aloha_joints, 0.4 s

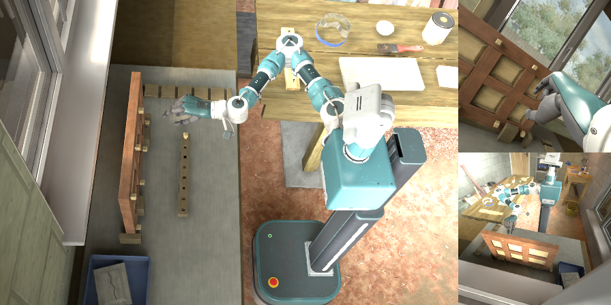R joints 63 71 -74 128 -7 -58 92, 588 -221 237, 74 1 -67, 67 -6 74, 25, tips 15 19 124, 15 74 125, 6 44 74, -10 40 66, -21 39 60. Torso joints 678. Base. Camera 559 686 1615, -10 -49 -86, -99 3 10
[1.106, 1.245, -1.286, 2.237, -0.126, -1.006, 1.599, 0.26, 0.015, 0.019, 0.124, 0.015, 0.074, 0.125, 0.006, 0.044, 0.074, -0.010, 0.040, 0.066, -0.021, 0.039, 0.060, 0.678, 0.000, 0.000, 0.000]

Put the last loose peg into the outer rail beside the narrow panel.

[1.223, 1.295, -1.312, 2.181, 0.507, -0.997, 1.217, 0.26, 0.015, 0.019, 0.124, 0.015, 0.074, 0.125, 0.006, 0.044, 0.074, -0.010, 0.040, 0.066, -0.021, 0.039, 0.060, 0.678, 0.000, 0.000, 0.000]
